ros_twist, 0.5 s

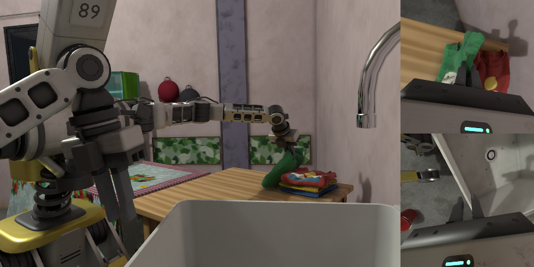R 391 -169 233, 12 12 -99, 98 17 14, 18. L 322 803 138, 9 57 -82, 99 -16 0, 8. Base. Camera 752 -482 400, -56 82 -12, 83 56 -5

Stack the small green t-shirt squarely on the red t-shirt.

right_twist: {linear: {x: 0.000, y: 0.000, z: 0.000}, angular: {x: 0.00, y: 0.00, z: 0.00}}
right_gripper: {position: 0.018}
left_twist: {linear: {x: 0.036, y: -0.006, z: 0.018}, angular: {x: 0.01, y: -0.04, z: 0.00}}
left_gripper: {position: 0.004}
cmd_vel: {linear: {x: 0.000, y: 0.000}, angular: {z: 0.000}}
